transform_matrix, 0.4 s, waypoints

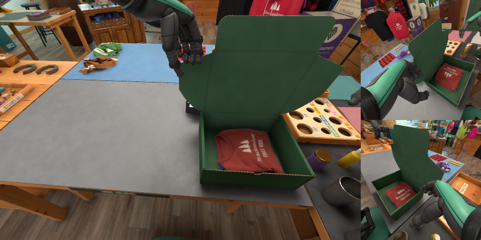R 423 -421 257, -24 47 -85, 87 49 3, 90, tips 15 -6 125, 21 99 125, 4 99 126, -13 99 122, -27 96 106. L 439 23 353, -14 -29 -95, -87 50 -2, 46, tips 15 -17 124, 21 -77 125, 4 -78 125, -13 -78 122, -28 -80 109. Base. Head 6 40. Camera 135 8 504, 68 7 -73, 10 -100 -1
right matrix: -0.429 0.871 -0.238 0.423 0.735 0.490 0.469 -0.421 0.525 0.027 -0.851 0.257; gripper: 0.090; thumb: 0.015 -0.006 0.125; index: 0.021 0.099 0.125; middle: 0.004 0.099 0.126; ring: -0.013 0.099 0.122; little: -0.027 0.096 0.106
left matrix: -0.475 -0.868 -0.142 0.439 -0.819 0.496 -0.289 0.023 0.322 -0.021 -0.947 0.353; gripper: 0.046; thumb: 0.015 -0.017 0.124; index: 0.021 -0.077 0.125; middle: 0.004 -0.078 0.125; ring: -0.013 -0.078 0.122; little: -0.028 -0.080 0.109
base: 0.000 0.000 0.000
head: 0.097 0.701

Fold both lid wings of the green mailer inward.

right matrix: -0.141 0.981 -0.131 0.447 0.572 0.188 0.799 -0.441 0.808 0.038 -0.587 0.259; thumb: 0.015 -0.006 0.124; little: -0.028 0.099 0.104
left matrix: -0.147 -0.987 -0.063 0.479 -0.827 0.157 -0.540 0.014 0.543 -0.027 -0.840 0.411; thumb: 0.015 -0.016 0.124
